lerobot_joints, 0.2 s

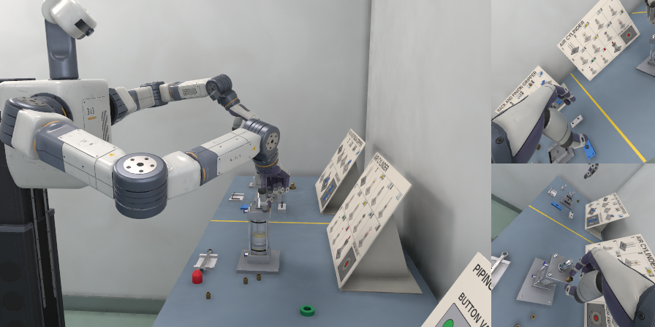R joints 70 28 -67 86 86 -68 -24, 582 -27 174, 0 -1 -100, 25 97 -1, 8, tips 15 30 124, 15 64 126, 6 43 73, -10 42 64, -21 39 58. L joints 121 84 -113 117 81 -62 26, 499 370 273, 0 0 -100, -98 17 0, 72, tips 15 -4 124, 23 -90 126, 6 -90 125, -10 -40 66, -21 -39 59. Torso joints 710. Base. Camera 629 -1146 517, -9 98 -20, 100 9 -1
{"right_j1.pos": 70.3, "right_j2.pos": 27.8, "right_j3.pos": -67.1, "right_j4.pos": 85.7, "right_j5.pos": 85.7, "right_j6.pos": -67.9, "right_j7.pos": -24.3, "right_grip.pos": 9, "right_thumb_x.pos": 14.9, "right_thumb_y.pos": 30.1, "right_thumb_z.pos": 124.5, "right_index_x.pos": 15.4, "right_index_y.pos": 63.7, "right_index_z.pos": 125.6, "right_middle_x.pos": 6.0, "right_middle_y.pos": 43.5, "right_middle_z.pos": 73.2, "right_ring_x.pos": -9.8, "right_ring_y.pos": 41.5, "right_ring_z.pos": 64.0, "right_little_x.pos": -21.1, "right_little_y.pos": 38.5, "right_little_z.pos": 58.4, "left_j1.pos": 121.1, "left_j2.pos": 83.7, "left_j3.pos": -112.6, "left_j4.pos": 117.2, "left_j5.pos": 81.0, "left_j6.pos": -62.0, "left_j7.pos": 26.4, "left_grip.pos": 75, "left_thumb_x.pos": 14.9, "left_thumb_y.pos": -3.5, "left_thumb_z.pos": 124.4, "left_index_x.pos": 23.3, "left_index_y.pos": -90.2, "left_index_z.pos": 125.6, "left_middle_x.pos": 5.8, "left_middle_y.pos": -90.3, "left_middle_z.pos": 125.4, "left_ring_x.pos": -9.6, "left_ring_y.pos": -39.7, "left_ring_z.pos": 66.3, "left_little_x.pos": -21.0, "left_little_y.pos": -38.6, "left_little_z.pos": 59.2, "t1.pos": 709.5, "forward.pos": 0.0, "left.pos": 0.0, "turn_left.pos": 0.0}

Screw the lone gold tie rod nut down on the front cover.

{"right_j1.pos": 71.2, "right_j2.pos": 23.1, "right_j3.pos": -65.4, "right_j4.pos": 75.2, "right_j5.pos": 96.6, "right_j6.pos": -77.0, "right_j7.pos": -50.7, "right_grip.pos": 9, "right_thumb_x.pos": 14.8, "right_thumb_y.pos": 30.3, "right_thumb_z.pos": 124.5, "right_index_x.pos": 15.2, "right_index_y.pos": 63.6, "right_index_z.pos": 125.6, "right_middle_x.pos": 5.7, "right_middle_y.pos": 43.7, "right_middle_z.pos": 74.2, "right_ring_x.pos": -9.8, "right_ring_y.pos": 40.5, "right_ring_z.pos": 65.0, "right_little_x.pos": -20.7, "right_little_y.pos": 38.6, "right_little_z.pos": 58.3, "left_j1.pos": 121.1, "left_j2.pos": 83.7, "left_j3.pos": -112.5, "left_j4.pos": 117.3, "left_j5.pos": 81.1, "left_j6.pos": -62.1, "left_j7.pos": 26.4, "left_grip.pos": 75, "left_thumb_x.pos": 14.9, "left_thumb_y.pos": -3.8, "left_thumb_z.pos": 124.4, "left_index_x.pos": 23.3, "left_index_y.pos": -90.2, "left_index_z.pos": 125.7, "left_middle_x.pos": 5.8, "left_middle_y.pos": -91.0, "left_middle_z.pos": 125.4, "left_ring_x.pos": -9.6, "left_ring_y.pos": -39.8, "left_ring_z.pos": 66.5, "left_little_x.pos": -20.9, "left_little_y.pos": -39.0, "left_little_z.pos": 58.4, "t1.pos": 709.5, "forward.pos": 0.0, "left.pos": 0.1, "turn_left.pos": 0.0}
